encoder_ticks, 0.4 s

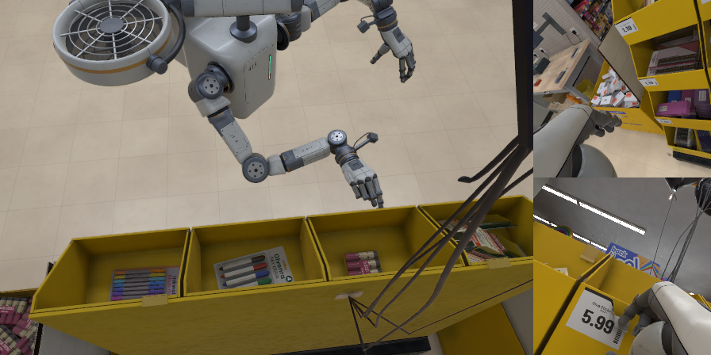R joints 49 9 -62 84 -48 -88 88, 615 -84 336, 79 -32 -52, 41 -37 84, 20, tips 15 22 124, 15 71 125, 6 43 74, -10 40 66, -21 39 60. L joints 98 88 -69 123 86 -84 34, 384 308 408, 0 0 -100, -100 1 0, 96, tips 15 12 123, 21 -106 124, 4 -106 125, -13 -107 122, -28 -104 102. Torso joints 646. Camera 708 -672 1323, -33 39 -86, 75 66 1
2608,2153,1345,3002,1507,1052,3050,20,15,22,124,15,71,125,6,43,74,-10,40,66,-21,39,60,3167,3054,1266,3448,3021,1091,2440,96,15,12,123,21,-106,124,4,-106,125,-13,-107,122,-28,-104,102,646

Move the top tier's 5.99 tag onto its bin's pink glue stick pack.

2613,2164,1307,2959,1430,1072,3098,10,15,30,124,15,64,125,7,43,75,-10,40,67,-21,39,60,3167,3053,1265,3448,3021,1091,2440,96,15,12,123,21,-106,124,4,-106,125,-13,-107,122,-28,-104,102,646
